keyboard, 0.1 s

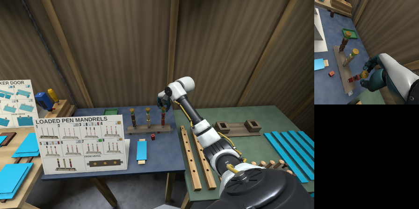R 36 551 590, -1 100 -1, -69 0 72, 27, tips 15 25 125, 24 67 125, 5 67 125, -10 43 57, -22 41 52. Base. Head -33 41. Camera 1557, 0 66 75, 100 0 0

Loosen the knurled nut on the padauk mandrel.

> e11 ring 0 -1 0 little 0 0 2
